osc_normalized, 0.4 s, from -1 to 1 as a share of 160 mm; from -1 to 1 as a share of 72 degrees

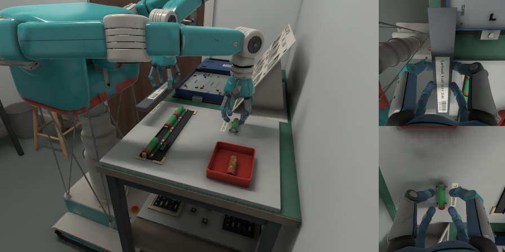R 593 -48 58, 2 0 -100, -73 68 -2, 41, tips 0 -27 124, 28 0 123, 0 27 123, -27 0 123. L 313 47 79, 0 0 -100, 69 73 0, 47, tips 0 32 123, 29 0 122, 0 -28 122, -33 0 123. Base. Camera 659 -661 385, -28 81 -52, 94 34 3

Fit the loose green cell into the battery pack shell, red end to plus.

[-0.007, 0.054, -0.055, -0.002, -0.005, -0.007, 0.35, 0.000, 0.000, 0.000, 0.000, 0.000, 0.000, 0.000, 0.000, 0.000, 0.000, 0.000, 0.000, 0.000, 0.000, 0.000, 0.000, 0.000, 0.000, 0.50, 0.000, 0.000, 0.000, 0.000, 0.000, 0.000, 0.000, 0.000, 0.000, 0.000, 0.000, 0.000, 0.000, 0.000, 0.000]
